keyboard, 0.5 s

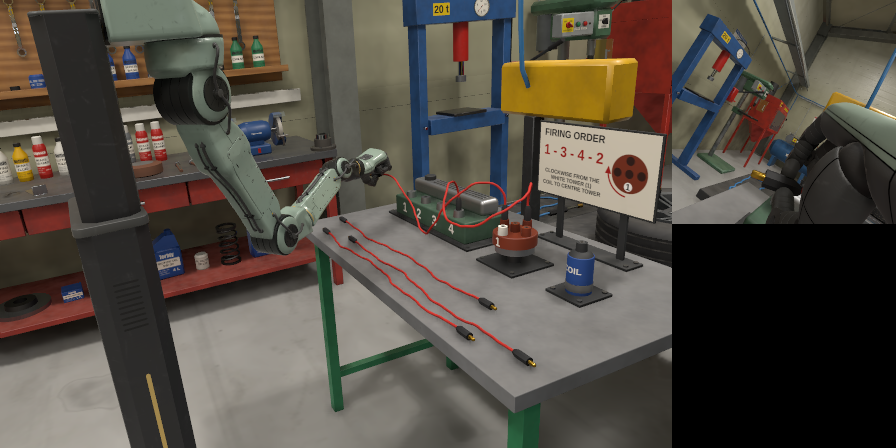R 116 413 1677, 39 72 58, 55 -69 48, 3, tips 22 40 128, 24 69 130, 8 54 76, -13 52 67. Base. Camera 575, -3 32 95, 100 8 0

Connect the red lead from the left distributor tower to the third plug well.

> d45 r19 s36 k5 q4 l19 x3
